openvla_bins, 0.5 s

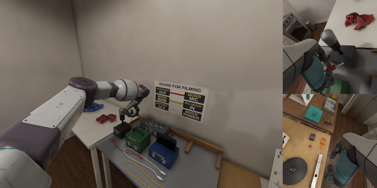R 640 317 129, -15 86 49, 56 48 -67, 10, tips 24 37 133, 26 80 136, 9 54 93. L -72 197 933, 15 94 30, 99 -14 -4, 0, tips 23 -42 134, 27 -70 136, 9 -55 78. Base. Head 40 18. Camera 676, 0 -95 -31

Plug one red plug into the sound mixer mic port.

128 128 128 128 128 128 21 128 128 128 128 128 128 128 128 128 171 186 160 126 198 148 0 128 128 128 128 128 128 128 128 128 128 128 128 128 128
